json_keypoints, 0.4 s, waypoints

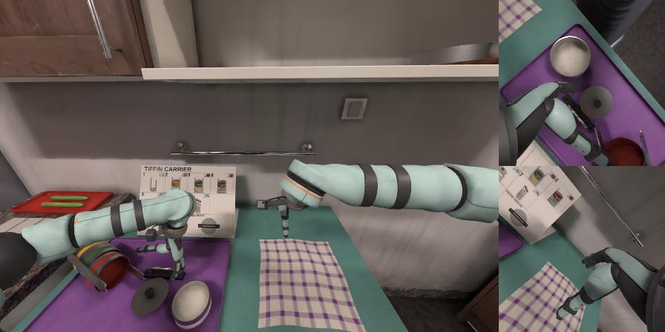R 526 -72 246, 0 0 -100, 100 0 0, 81, tips 13 -10 103, 18 89 104, 3 90 105. L 466 287 119, -18 80 -58, 5 59 80, 81, tips 13 25 95, 18 -103 96, 4 -104 97. Base. Camera 171 4 578, 90 4 -43, 4 -100 -1
{"right": {"points": [526.7, -71.6, 365.6, 476.2, -71.8, 245.7, 576.8, -71.8, 245.5], "thumb": [12.6, -10.3, 103.3], "index": [17.8, 89.0, 104.3], "middle": [3.4, 89.6, 105.3]}, "left": {"points": [487.7, 191.5, 188.1, 468.5, 316.9, 159.5, 463.5, 257.3, 78.6], "thumb": [12.9, 24.7, 95.0], "index": [17.7, -103.1, 95.6], "middle": [3.7, -103.6, 96.6]}, "base": [0.0, 0.0, 0.000]}

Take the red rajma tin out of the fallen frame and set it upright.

{"right": {"points": [526.5, -71.6, 365.6, 476.1, -71.8, 245.7, 576.7, -71.8, 245.5]}, "left": {"points": [483.7, 208.9, 170.1, 500.5, 337.7, 162.8, 459.3, 299.1, 79.6], "thumb": [12.9, 24.9, 95.3], "index": [17.4, -102.9, 95.3]}, "base": [0.0, 0.1, 0.000]}
